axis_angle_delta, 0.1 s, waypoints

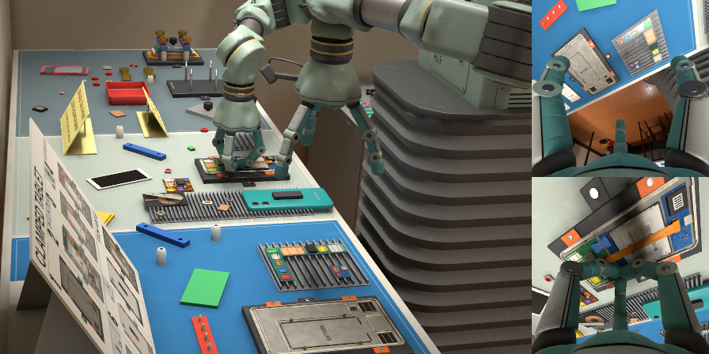R 442 -186 17, 1 0 -100, -52 86 0, 0, tips 0 -8 130, 6 4 130, -7 4 130. L 409 262 221, 0 0 -100, 0 -100 0, 142, tips 0 82 147, 71 -41 147, -71 -41 147. Base. Camera 786 1410 696, -23 -89 -39, -97 22 6

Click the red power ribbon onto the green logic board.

right position: 0.1 0.0 0.5; rotation: -0.23 0.51 -0.83 1.1; thumb: 0.0 0.3 -0.1; index: -0.3 -0.3 -0.2; middle: 0.6 -0.3 -0.3
left position: 0.0 -0.1 0.0; rotation: 0.63 -0.72 0.29 0.1
base: 0.0 0.0 0.0
